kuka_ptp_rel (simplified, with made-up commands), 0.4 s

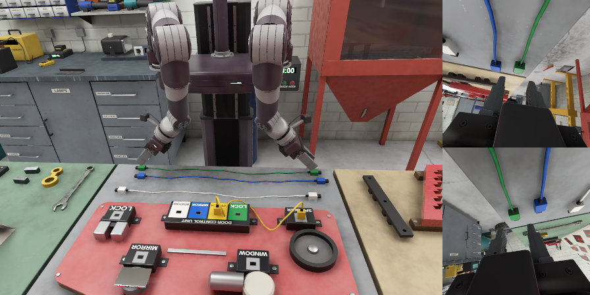R joints -21 67 24 120 76 -42 -132, 247 -271 55, 0 -69 -73, 100 -2 3, 40. L joints -5 66 26 119 65 -49 -134, 248 325 54, -1 69 -73, -100 -3 -2, 40. Torso joints 871. Base. Camera 1075 132 618, -84 -12 -52, -11 99 -5

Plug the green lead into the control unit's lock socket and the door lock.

R: PTP_REL {A1 0.10, A2 1.19, A3 -0.43, A4 -0.66, A5 1.04, A6 -0.23, A7 -2.02}
L: PTP_REL {A1 -0.62, A2 1.30, A3 -0.40, A4 -0.93, A5 1.63, A6 -0.09, A7 -1.57}
